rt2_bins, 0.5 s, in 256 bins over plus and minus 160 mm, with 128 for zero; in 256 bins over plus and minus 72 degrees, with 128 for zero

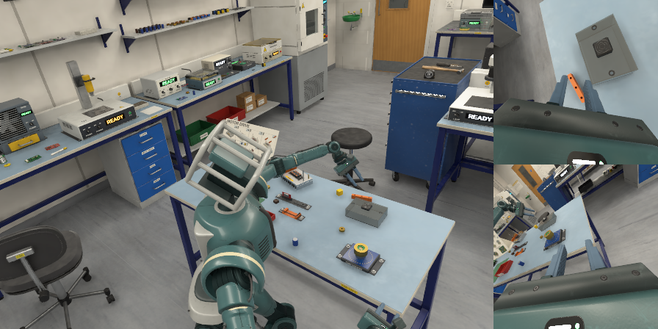R 495 -196 933, 48 82 -31, 76 -56 -32, 36. L 553 557 908, 55 -30 -78, -82 -38 -43, 31. Base. Camera 230 -902 1883, -12 86 -50, 99 7 -12

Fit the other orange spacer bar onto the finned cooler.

0 128 128 128 128 128 128 171 131 141 100 97 137 166 183 128 128 128
